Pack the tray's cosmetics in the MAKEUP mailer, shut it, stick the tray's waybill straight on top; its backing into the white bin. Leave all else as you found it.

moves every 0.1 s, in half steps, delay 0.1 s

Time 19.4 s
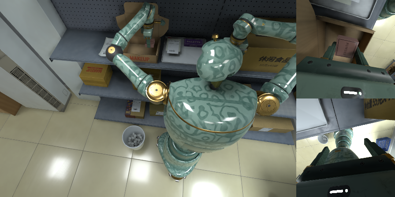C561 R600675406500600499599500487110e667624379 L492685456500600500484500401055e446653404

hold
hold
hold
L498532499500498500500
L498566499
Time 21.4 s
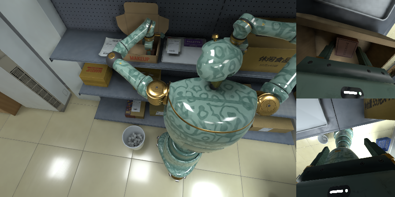C561 R600675406500600499599500487110e667624379 L492706455500600499485499401069e444662403

L515398496501500498500
L533406494499500497500
L563432492498500496500
L590462489499502494503
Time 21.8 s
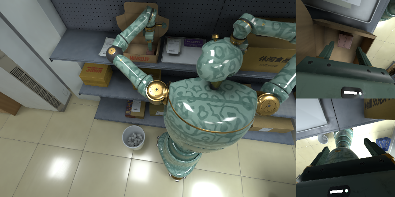C561 R600675406500600499599500487110e667624379 L497685455501600500485500401069e449652407

L604478489498502492500
L608486491498500489500e558510547
L607494496499500487500
L608504501499502487503
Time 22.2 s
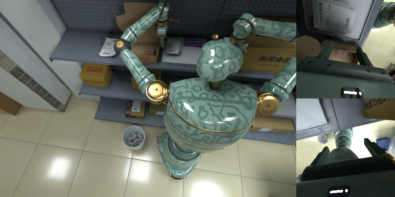C561 R600675406500600499599500487110e667624379 L520681453508600499484500401072e462653417

L605516513497502486500
L601522526497502486500
L596528537499500487500
L592532546501500488500
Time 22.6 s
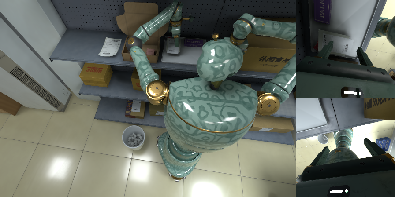C561 R600675406500600499599500487110e667624379 L543684456517599496483499402075e478657424

L586532554500500490500
L582532561500502490500
L575530564500500493500
L566526560502500494500e595510507
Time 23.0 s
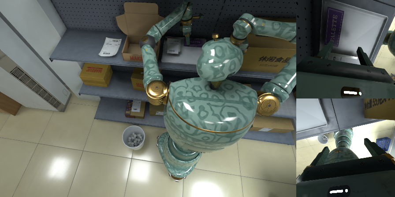C561 R600675406500600499599500487110e667624379 L560690467523597495482499402075e492660428

L542516541e567508502
L518508520e530504499
Le507500500
hold
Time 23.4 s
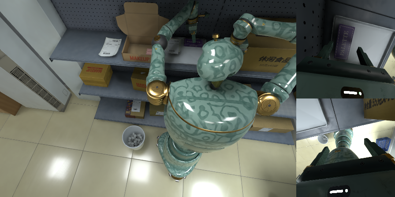C561 R600675407500600499599500487110e667624379 L570694475525597495482500402075e507660428

hold
L499500502
L499506502
L499534502500496500500
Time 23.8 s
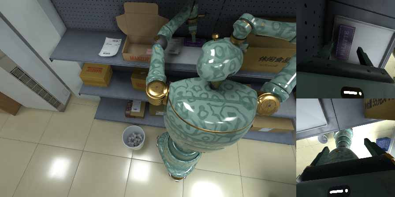C561 R600675406500600499599500487110e667624379 L570694476525597496482500402075e507661428

L501562503500494500500
L501558503500496500500
L500538500
L499516497
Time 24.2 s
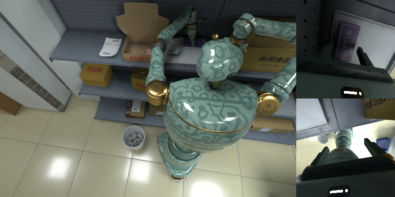C561 R600675407500600499599500487110e667624379 L570705476526597497485501401075e505668428

L498514499497500501478
hold
hold
hold
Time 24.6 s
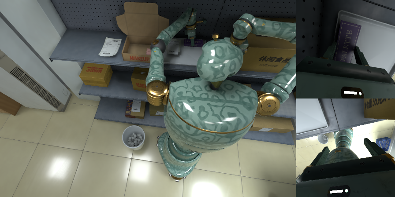C561 R600675406500600499599500487110e667624379 L570705477526596498485502401055e505668429

L499512497496500502497
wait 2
L496472495494498501500
L491434492494494501500
L470418480498480503500
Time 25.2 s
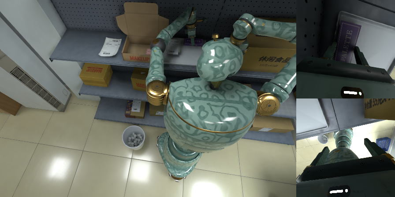C561 R600675407500600499599500487110e667624379 L569701476526597497486501401055e505667429

L446426466498464506500
L427442458495454507500
L418458454495450507500
L413468453498450506500
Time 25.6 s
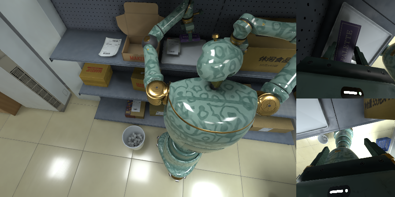C561 R600675406500600499599500487110e667624379 L555686468521598503519499402055e488659427

L412474455499450504500e413502479
L408480457498450503500e416510474
L405486462498452503500
L401488468501452503500
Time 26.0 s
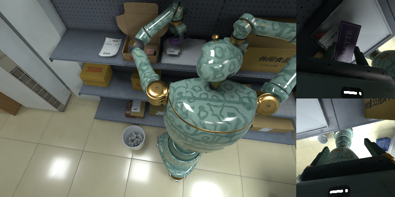C561 R600675407500600499599500487110e667624379 L535682459517598511554500416055e469660421

L400492473501454503500
L397494478500454500500
L398496486500456500500
L398500493502460501500
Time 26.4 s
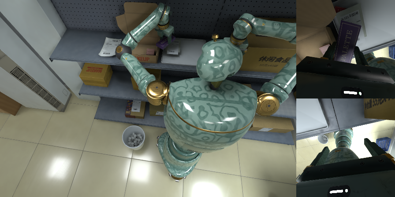C561 R600675406500600499599500487110e667625379 L515681455513598516577501436055e456661414

L398504501503462499500
L397506509504464498500
L398506518503466499500
L400506526503468499500
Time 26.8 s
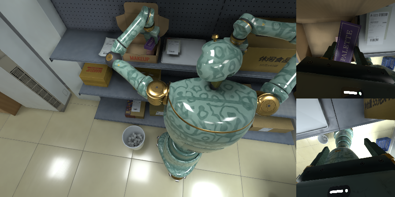C561 R600675406500600499599500487110e667625379 L493682456509597521592501460055e443663402

L406508531504472498500
L411510534504476498500
L420508535503480499500
L448504523502486501500
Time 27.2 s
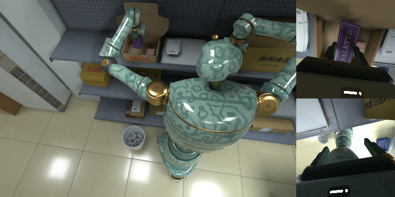C561 R600675406500600499599500487110e667625379 L471684465505597525598499481055e436664394

L479500510502494501500
L495498504
hold
hold
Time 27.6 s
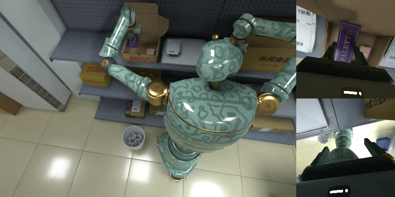C561 R600675406500600499599500487110e667624379 L468684466504597526599500484055e436664394

L498542496
L496582492
L495586494
L497570498
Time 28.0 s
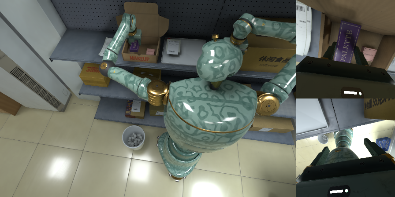C561 R600675406500600499599500487110e667625379 L467698465504597526599500484055e434669390

L501548498
L501528498500500500514
L501512498
hold
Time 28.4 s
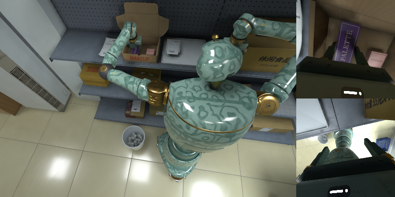C561 R600675406500600499599500487110e667624379 L467706465504597525599500484069e433672389

hold
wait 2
L500454500
L501410498500498500500
L510396492501490498500
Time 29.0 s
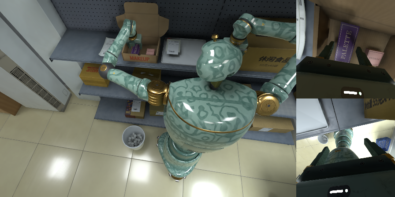C561 R600675407500600499599500487110e667625379 L467699465504597526599500484069e433671389

L521404487499480497500
L535420485498460496500
Re499500502 L550440481496446495493e521458526
L558452482497440493500e524454521
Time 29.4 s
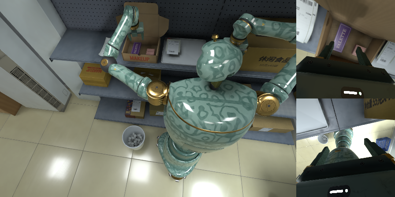C561 R600675406500600499599500487110e667624379 L473680463501597526600497507069e437663395

L563458482500438493490e527450524
L566466485502440494500e532450527
L570468490502440494490e539450529
L574470495502440494500e546448532
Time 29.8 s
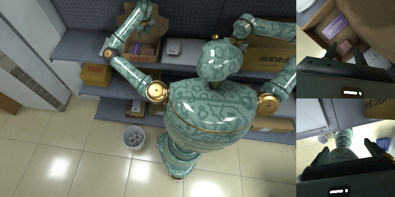C561 R600675406500600499599500487110e667624379 L488670459492597525583492555042e445650402

L579476498502438494490e553446532
L580480504505438493500e560452533
L580486506506440495489e565456532
L581490512508440496500e570456529
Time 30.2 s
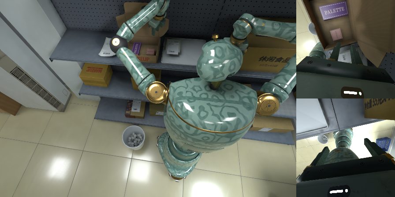C561 R600675406500600499599500487110e667625379 L506666460485596523549487586021e458639409

L581494516509440494489e576460527
L580502518511438495500e578478531
L575508522511440495490e579486530
L570516529512440496500e581492526
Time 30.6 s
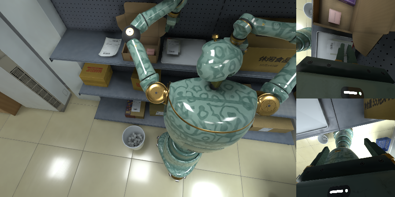C561 R600675406500600499599500487110e667624379 L523666464477595521504479598000e476632415

L562520533515440496500e579496523
L553528536515442496500
L541534540515442496500
L524542543517442497500e555524518
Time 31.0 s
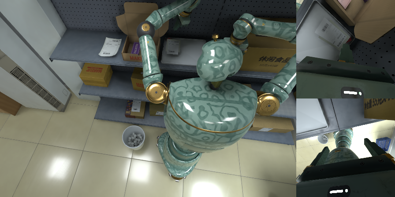C561 R600675406500600499599500487110e667625379 L534671471471594520466470589000e489632419

L508550544518442498500e543526515
L486558546519442496500e521542519
L465564548521442497500
L446564548518448498500
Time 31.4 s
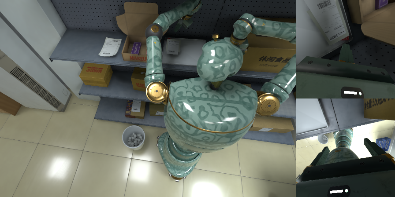C561 R600675406500600499599500487110e667624379 L533684482463591518428459556000e499642424

L440556539516458499500
L459536521512474501500
L483514508506488499500
L497500501
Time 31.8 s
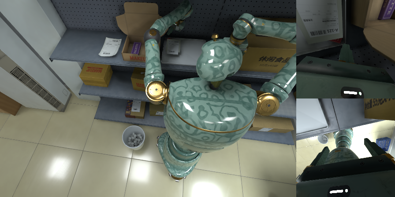C561 R600675407500600499599500487110e667624379 L524693488460590517417456535000e496648426

hold
hold
hold
hold
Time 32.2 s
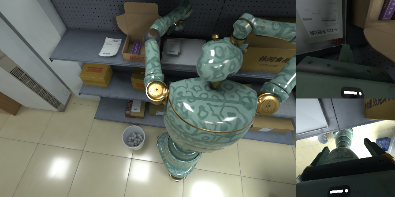C561 R600675407500600499599500487110e667624379 L524693488460590517417457535000e496649426

L500524500
L500548500
L498544499
L498526499
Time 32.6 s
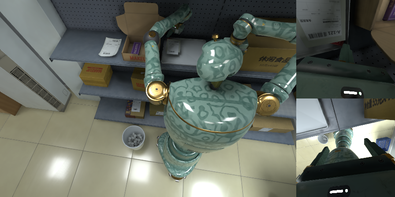C561 R600675407500600499599500487110e667625379 L524700488460590517417457536000e495653427

L501510498
L501506498
L501506498499500502500
hold
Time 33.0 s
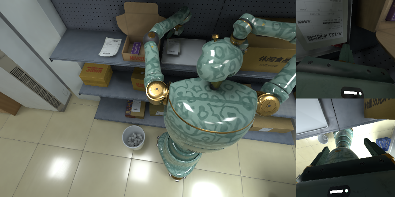C561 R600675406500600499599500487110e667624379 L524701488460590518417456535000e495653427

L500506500500500500500
L501506498
L507504497
L515502496
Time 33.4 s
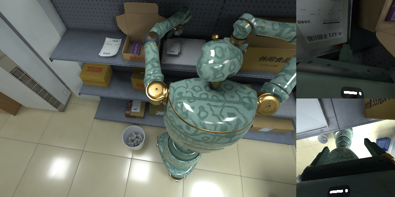C561 R600675406500600499599500487110e667625379 L525701488459590518418456535000e495653427

L521502497
L522502496
L523502494
L519502496
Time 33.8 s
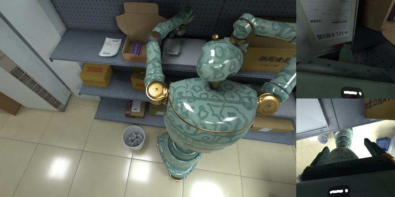C561 R600675406500600499599500487110e667625379 L529701487459590518418456535000e498653427

L514502497
hold
hold
hold
L519502496
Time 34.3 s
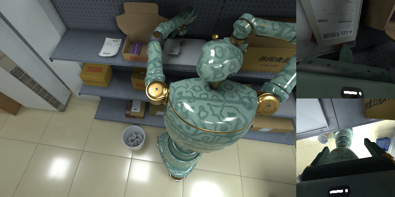C561 R600675406500600499599500487110e667624379 L531701487459590518418456535000e501653427

L541502494
L550504491
L550504491
L547504491
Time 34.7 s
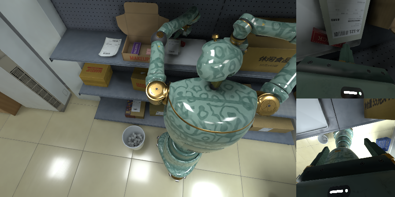C561 R600675406500600499599500487110e667624379 L538701486459590518418456535000e507653427

L546504493
L546504493
L544504492
L528504495
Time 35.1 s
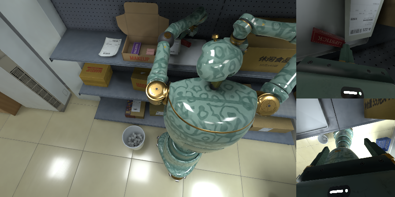C561 R600675406500600499599500487110e667624379 L550701484459590518418456535000e519654425

L508504498
hold
hold
L505478496495504494513
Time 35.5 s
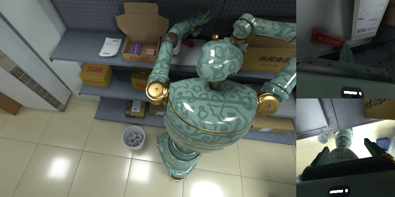C561 R600675406500600499599500487110e667624379 L552701484459590518418456535000e521654425

L508454491489510485540
L512458486486514478540
R499498497 L515480479484518474540
L517494478483518472540
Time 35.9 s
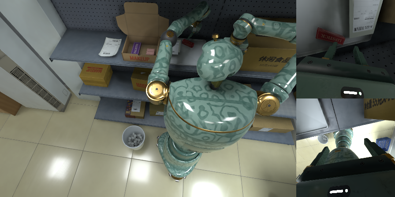C561 R600675406500600499599500487110e667624379 L554694482469594514416467543052e518650425

L521498480483518472524
L523500477486518471500
L522502479486516474500
L515502486491512482500
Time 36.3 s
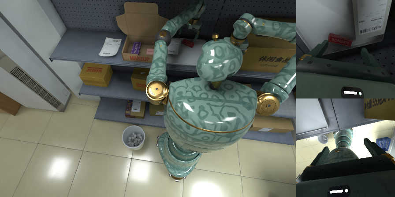C561 R600675406500600499599500487110e667624379 L559694477494600503420493559104e509653427

L507500493
hold
hold
hold
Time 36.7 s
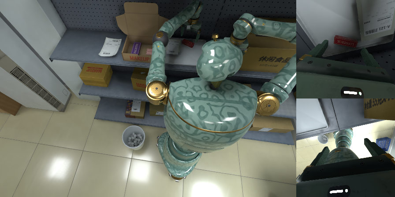C561 R600675406500600499599500487110e667624379 L560694475500600500422500562104e508654427

hold
hold
L498536499500498500505
L497568501
L498562503
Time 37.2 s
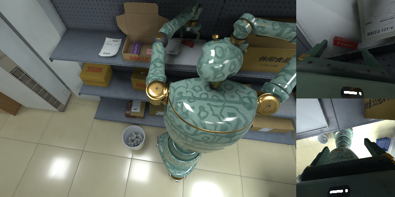C561 R600675406500600499599500487110e667624379 L560702475500600500421500562109e506659428

L499538502
L499518497
hold
hold
